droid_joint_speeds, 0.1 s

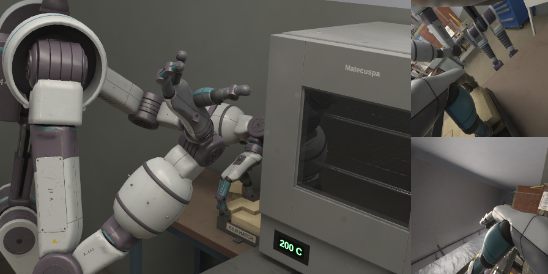R joints 3 16 30 140 -109 -70 129, 253 -580 1410, 22 -80 56, -90 6 43, 119, tips 21 -14 152, 30 130 154, 6 130 155. L joints 62 18 -66 81 92 -95 -109, 568 -70 873, 5 -19 -98, 95 31 -1, 93, tips 22 -2 154, 30 -116 155, 6 -115 155. Torso joints 554. Base. Camera -157 -1570 1642, 36 88 -31, 93 -37 3

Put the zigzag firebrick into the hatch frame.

[0.00, 0.00, 0.00, 0.00, 0.00, 0.00, 0.00, 0.00, 0.000, 0.000, 0.000, 0.000, 0.000, 0.000, 0.000, 0.000, 0.000, -0.03, -0.01, -0.01, -0.03, -0.03, 0.02, -0.04, 0.35, 0.000, 0.000, 0.000, 0.000, 0.000, 0.000, 0.000, 0.000, 0.000, 0.000, 0.000, 0.000, 0.00]
